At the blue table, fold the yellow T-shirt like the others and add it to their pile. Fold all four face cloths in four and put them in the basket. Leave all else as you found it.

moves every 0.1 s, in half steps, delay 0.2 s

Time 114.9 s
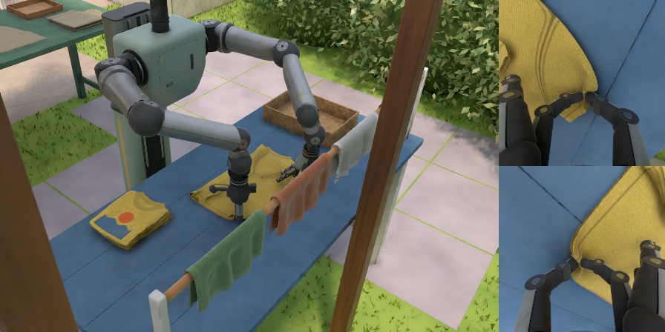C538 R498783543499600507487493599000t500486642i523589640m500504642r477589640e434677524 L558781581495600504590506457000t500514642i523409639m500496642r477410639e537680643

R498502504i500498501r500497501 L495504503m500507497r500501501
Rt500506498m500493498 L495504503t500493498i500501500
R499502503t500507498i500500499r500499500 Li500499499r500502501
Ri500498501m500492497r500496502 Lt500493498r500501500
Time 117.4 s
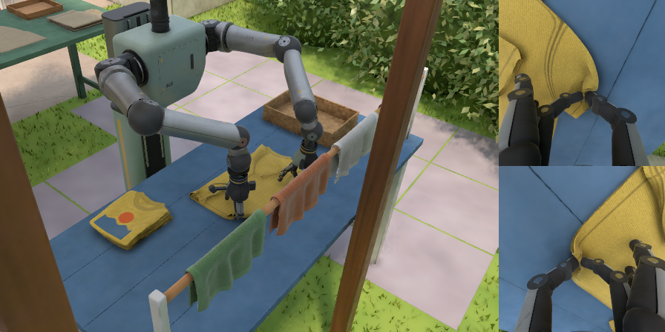C538 R497781543499600506476494597000t500487644i523578645m500505643r477578645e434676524 L556777583496600503588505454000t500513643i523416643m500495643r477422645e539676647

R497492502498476497500 L479478519499508498500
R495490503498474497500 L476476521499508498500
R495490503496472498500e499480503 L474478525499508498500
R493490505496470498500 L468480527499510498500
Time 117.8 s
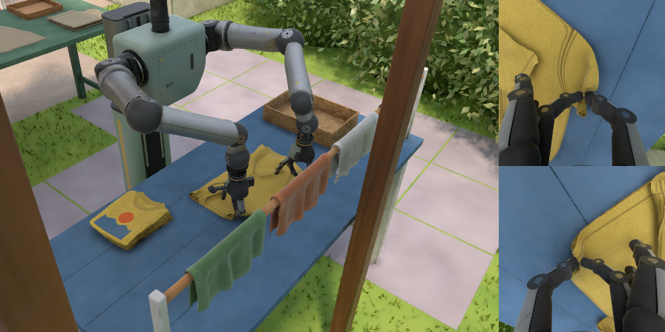C538 R497779544501600504459497591000t500487644i523578645m500505643r477578645e432673523 L552772587498600502586503448000t500513644i523416643m500495643r477422645e542671653

R492490506498470497500 L466486528499510498500
R491492504498470497500 L466490528499508498500
R489494505498470497500 L466492528499508498500
R488496508498470497500 L464496529497510499500
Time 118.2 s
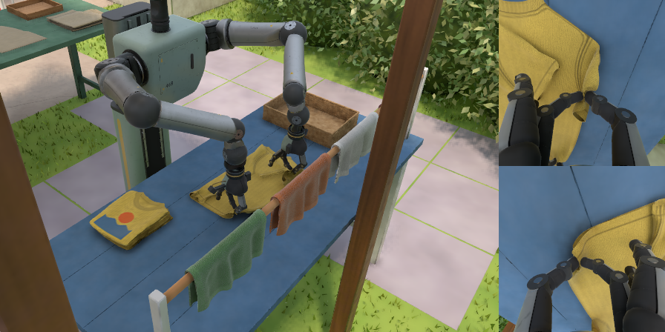C538 R495777544502600502440500580000t500487644i523578645m500505643r477578645e431670524 L545768592500600501582501443000t500513644i523416643m500495643r477422645e544667659

R488496508496470498500 L464500529498510501500
R488498508496470498500 L466502528499510498500e505488521
R488500508498470497500 L464504529499510498500
R487504509498470497500 L465506531499510498500
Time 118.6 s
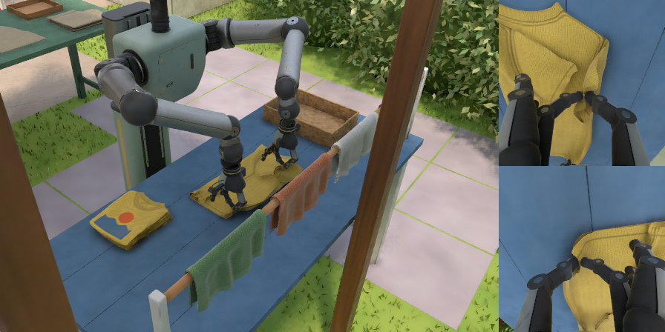C538 R493776546504600501423503564000t500487644i523578645m500505643r477578645e430668523 L538767598501600500577499437000t500513644i523416643m500495643r477422645e546666665

R488504508498470497500 L464506529499510498500
R488504508498470497500e496490501 L466508528499508498500
R488504508498470497500 L466512528499508498500
R490506510498470497500 L466514528499510498500
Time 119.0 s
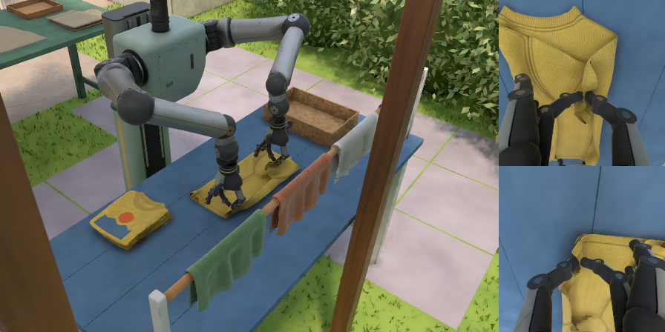C538 R491776547507600500409506542000t500487644i523578645m500505643r477578645e428666523 L530769605503600499572497431000t500513644i523416643m500495643r477422645e547665669

R488508508498470497500 L466514528499510498500
R490508507498472497500 L469516526499508498500
R492506506496474498500 L473516524499508498500
R492506506496478498500 L476514521499508498500
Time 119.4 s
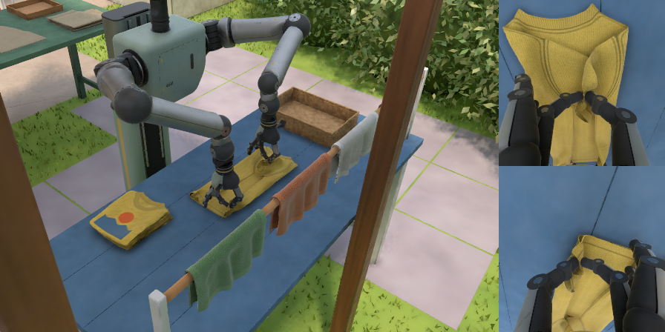C538 R489778549509600500403508523000t500487644i523578645m500505643r477578645e426666522 L524772611504600497568495427000t500513644i523416643m500495643r477422645e548666671

R492506506498480497500 L478514520499506498500
R493506505499482498500 L480512516499506498500
R495504503499486498500e495510496 L485510513
R495504503499488498500 L488510511500504500500
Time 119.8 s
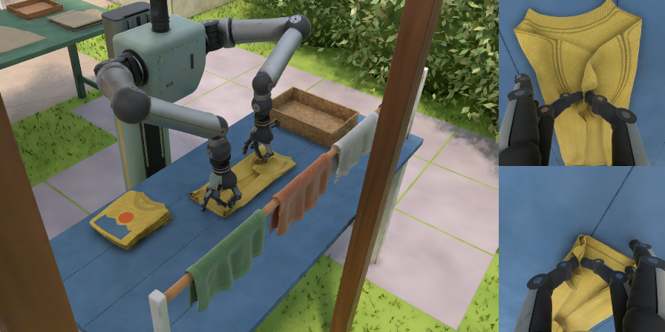C538 R488779550510599500401510507000t500487644i523578645m500505643r477578645e425666522 L519774614505600496564494423000t500513644i523416643m500495643r477422645e549668672

R495504503499490498500e490514492 L491510508
R498502504500494500500 L493506507500502500500
R498502501 L495504506
R498502501500498500500
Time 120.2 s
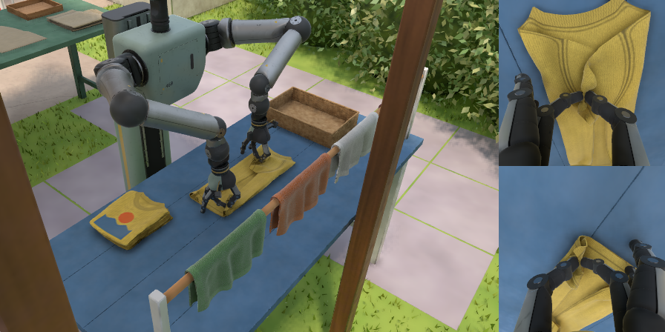C538 R487779550511599500401511500000t500487644i523578645m500505643r477578645e424668521 L517776616505600496562494422000t500513644i523416643m500495643r477422645e549669672

R498502501 L498502501
L498502501499500498500
hold
L498500501
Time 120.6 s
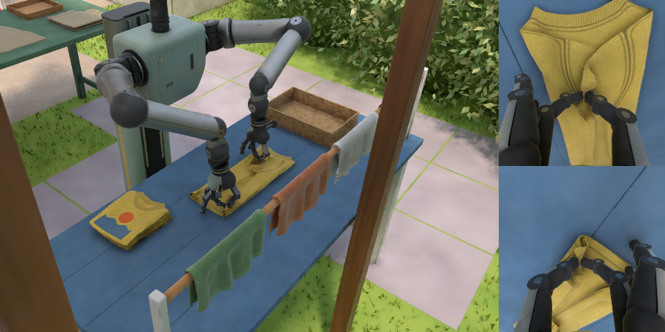C538 R487779550511599500401511499000t500487644i523578645m500505643r477578645e424668521 L517776616506600496562493422000t500513643i523416643m500495643r477422645e549669672

hold
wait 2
L500502500
hold
hold
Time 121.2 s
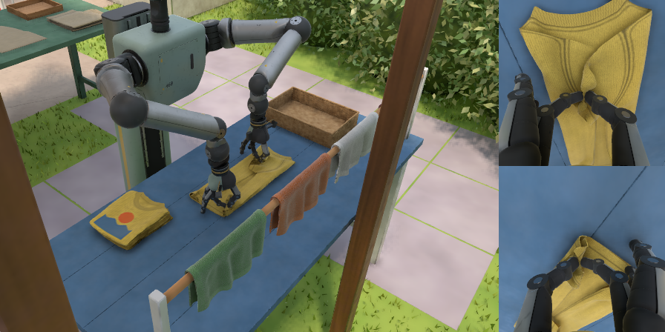C538 R487779550511599500401511499000t500487644i523578645m500505643r477578645e424668521 L517776616506600496562493422000t500513643i523416643m500495643r477422645e549669672

hold
R496500501 L497500502501500502500
R494500502499500503500 L496500505e498496497
R494502502t500505498i500506497m500495498r500506497 L496502505501500502500t500495498m500505498r500494497e499496498
R494502502499500503500t500501500i500514492m500503501r500514492 L495502506502500503500t500499500i500490494m500497501r500486492e499500498
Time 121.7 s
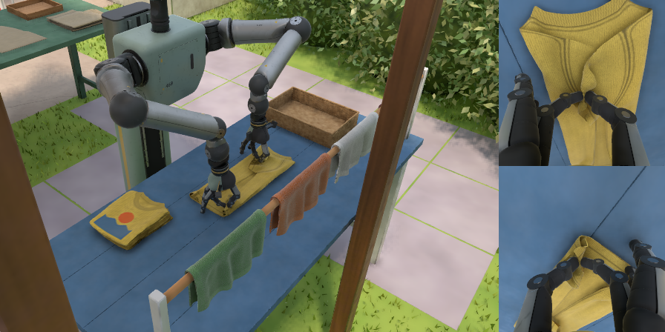C538 R486779550510600500400510499000t500487644i523578645m500505643r477578645e424668521 L517776617505600496562494422000t500513643i523416643m500495643r477422645e549669672

R493502500499500503500t500495501i500521487m500511503r500519489 L495502506502500503500t500505501i500485489m500489503r500481489e499502503
R493502500499500503500t500496501i500515491m500510503r500515490 L496502505502500503500t500503501m500490503e501498504
R494502502499500503500t500493501i500511493m500511502r500511492 L496502505t500507501m500489502r500489492e501500502
R494500502499500503500t500497501i500507494m500504501r500508494 L496502505501500502500t500503501i500494495m500496501r500493494
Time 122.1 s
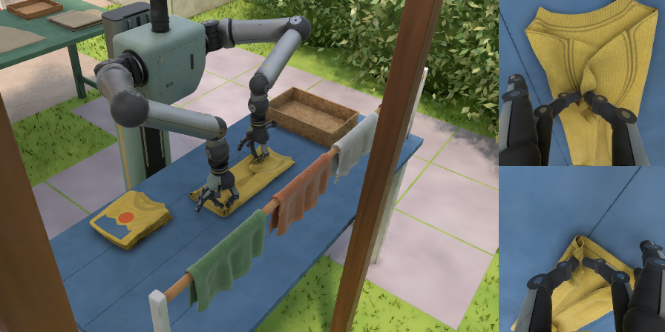C538 R485780550508600500400508499009t500485644i523596635m500512646r477594636e424668521 L516776618503600498562497422009t500515644i523407637m500488646r477405635e549669673

R488502501t500495501i500504496m500505501 L491502508502500503500t500505500i500495496m500495500
R484502501499500503500t500498500i500503497m500502500 L489502512t500502500m500498500
R481500501499500503500t500495500i500502498m500505500 L487502513501500502500t500505500m500495500
R481500501499500503500t500499500m500501500 L489502515501500502500t500502500i500496496m500498500r500499499
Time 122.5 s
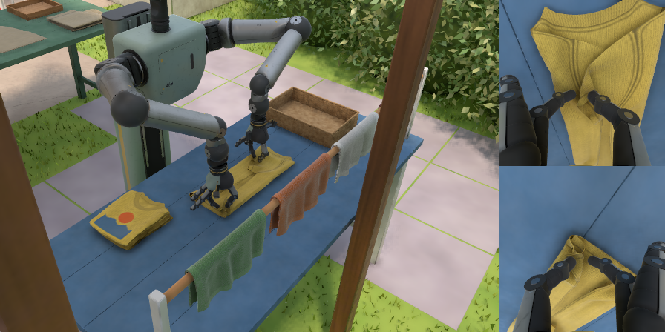C538 R483780550506600500400506499020t500481645i523599632m500518647r477603629e424668521 L515776619501600499562499422020t500519645i523402633m500482646r477398630e549669673

R481502501499500503500t500496500m500504500 L489502515502500503500t500505500i500496497m500496500
R481502501501500504500t500498500m500501500 L489502515502500503500t500502500m500498500
R484502501t500495500i500503498m500505500 L487502513502500503500t500505500i500496497m500495500
R484502501499500503500t500493500m500507500 L487500513t500507500i500498498m500494500
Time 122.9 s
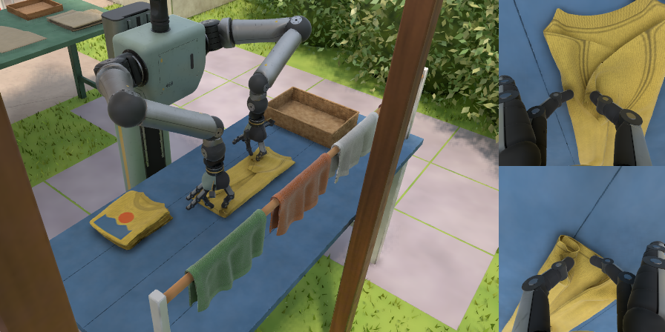C538 R479780550504600500400504499026t500478645i523598633m500521647r477603629e422668520 L513777622499600501562501422027t500523645i523399631m500478646r477398629e549669674

R481502501499500503500i500504496 L489500515501500502500
R481502501499500503500i500503497 L489502515502500503500m500496500
R481502501499500503500 L489502515i500498498
R483500500499500503500t500498500 L489502512501500502500m500498500
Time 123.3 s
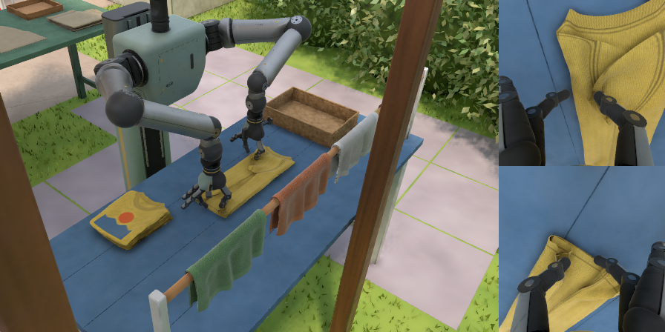C538 R476780550502600500400502499038t500472645i523601630m500527647r477602629e421667520 L510777625497600502562504422038t500529645i523399631m500473647r477397629e550670676

R488498501499502503500t500496500m500503500 L491498508t500503500m500497500
R491494501501504502500t500498500m500501500 L495494506t500502500m500498500
R491486501500508500500t500495500m500504500 L498486504t500505500m500496500
R488476503500510500500m500504500 L497478502
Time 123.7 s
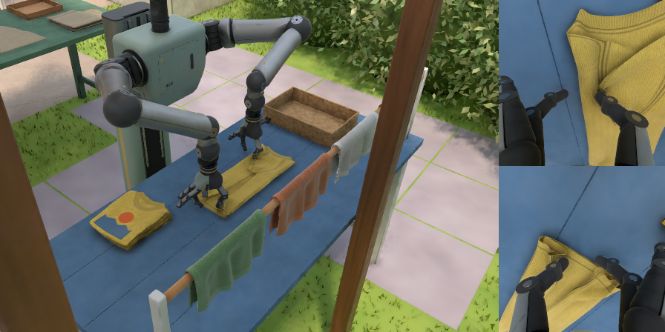C538 R473779550500600500400500501043t500469645i523602629m500529647r477602629e419667519 L509776627496600503562504422043t500531645i523399631m500470647r477397629e550669677

R483468504500514500500 L497468499t500503500
R482462505500518500500m500502500 L499460498499500498500
R480458506500518500500 L501456497e491462508
R478456508500520500500 L502456496499500498500e490462507
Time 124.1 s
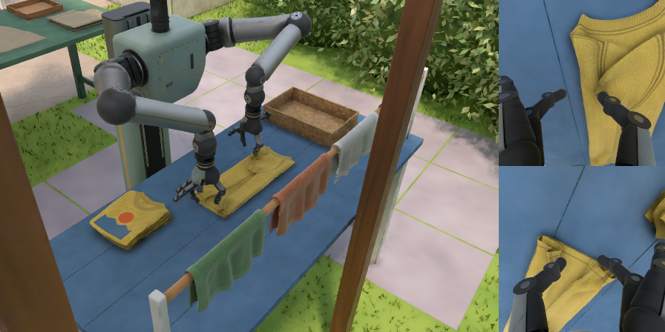C538 R470772551500600500401500511049t500466645i523602629m500533647r477602629e415664519 L508769627497600502562504422049t500534645i523399631m500468647r477397629e549665678

R480454509500520500500 L503456493499500498500
R481454511500520500500 L504456492499500498500
R481456511500520500500 L507456493499500498500
R481456511500520500500e477474506 L509456492498500497500
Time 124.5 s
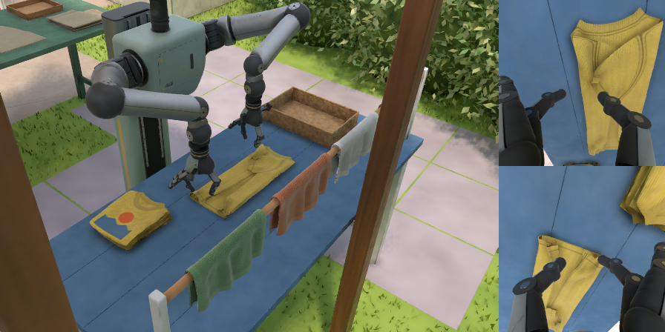C538 R466762552500600500403500526050t500466645i523602629m500533647r477602629e408659519 L509759626498600501562502422049t500534645i523399631m500467647r477397629e548658680

R480458509498520501500 L507458493
R481460511500518500500 L506462491
R485466510501516502500 L506468491499500498500
R487474506501512502500 L504476495
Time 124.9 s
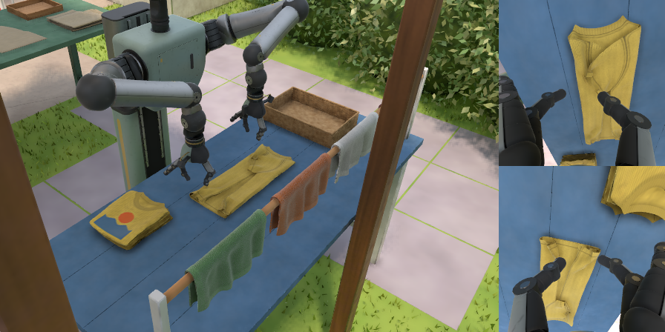C538 R462752555501600500408501540050t500465645i523602629m500533647r477602629e403654520 L511750624499600500562501422049t500534645i523399631m500467647r477397629e546652683

R492484506500508500500 L503482498
R495490503 L502490499
R497496502500502500500
hold
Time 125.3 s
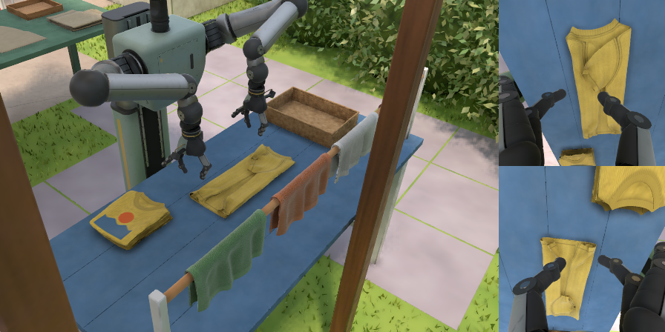C538 R460748555500600500411500546050t500465645i523602629m500533647r477602629e401652520 L512745623500600500562500422049t500534645i523399631m500467647r477397629e545650684

hold
hold
B500499500
B500491500
B500478500
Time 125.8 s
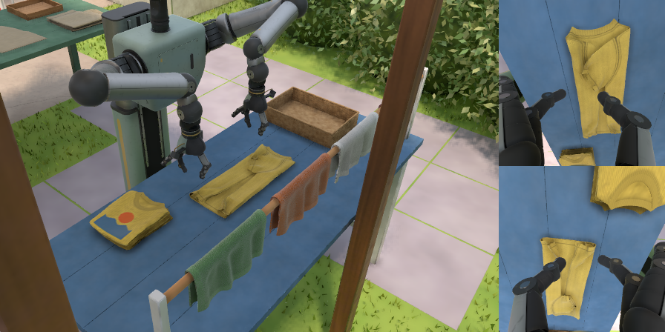C538 R460748555500600500411500546050t500465645i523602629m500533647r477602629e400652520 L512745622500600500562500422049t500534645i523399631m500467647r477397629e545650684

R496502498 B500469500
B500472500
B500486500
hold
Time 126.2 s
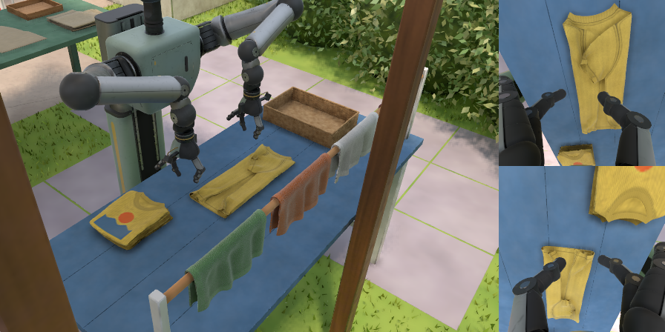C538 R453748546500600500411500546050t500465645i523602629m500533647r477602629e394652512 L505745613500600500562500422049t500534645i523399631m500467647r477397629e538650675

hold
hold
hold
hold
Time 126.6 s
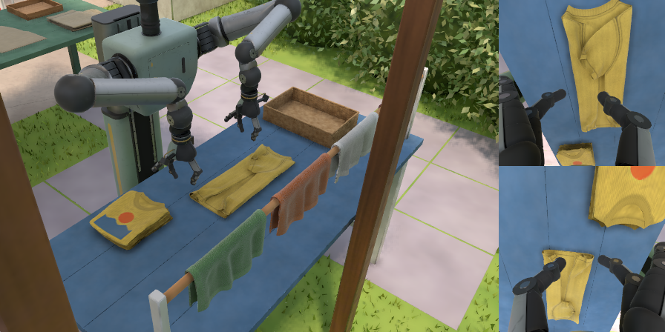C538 R454748547500600500411500546050t500465645i523602629m500533647r477602629e394652511 L506745614500600500562500422049t500534645i523399631m500467647r477397629e538650675

hold
hold
hold
hold
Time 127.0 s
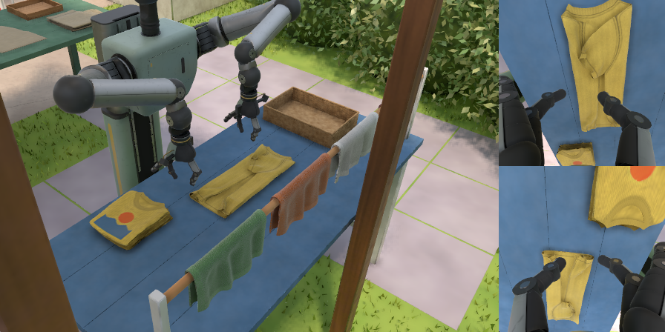C538 R453748547500600500411500546050t500465645i523602629m500533647r477602629e394652511 L505745613500600500562500422049t500534645i523399631m500467647r477397629e538650675

R498502501500502500500t500502500m500498500 L499502498t500499500i500498498m500502500
R498502504500504500500m500496500 L499502496500502500500t500498500i500499499m500503500
R498504504500506500500t500506499i500497503m500491498r500498502 L500502490500506500500t500495499i500501500m500509498r500503503
R496506505502510499500t500503500i500501500m500498500r500500499 L500500486500510500500t500498500i500498498m500502500r500500501
R496510508502514499500t500501500m500499500 L500502478502512499500e490484475
